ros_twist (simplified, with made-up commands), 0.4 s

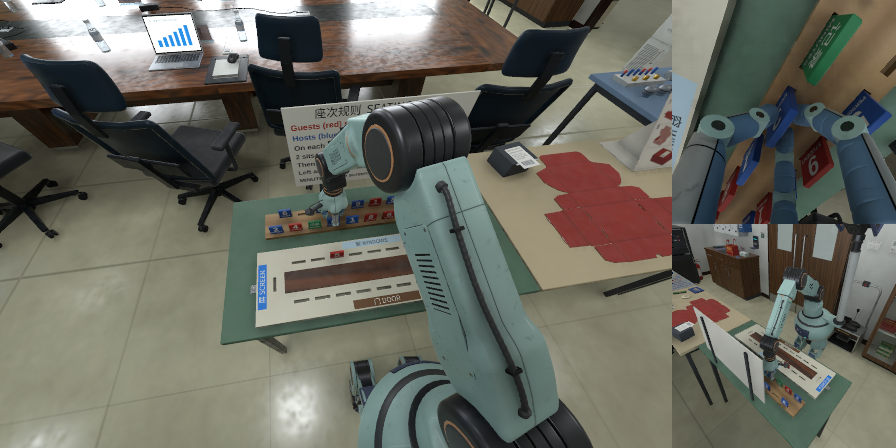R 519 180 27, -1 0 -100, 100 9 -1, 12, tips 0 -14 148, 12 7 148, -12 7 147. Base. Camera 42 205 719, 55 -4 -83, -7 -100 0

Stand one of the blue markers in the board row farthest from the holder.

twist: {linear: {x: 0.000, y: 0.000, z: 0.000}, angular: {x: 0.00, y: 0.00, z: 0.00}}
gripper: {position: 0.004}
thumb: {thumb_x: 0.000, thumb_y: 0.052, thumb_z: -0.029}
index: {index_x: -0.048, index_y: -0.027, index_z: -0.039}
middle: {middle_x: 0.045, middle_y: -0.029, middle_z: -0.038}
cmd_vel: {linear: {x: 0.000, y: 0.000}, angular: {z: 0.000}}
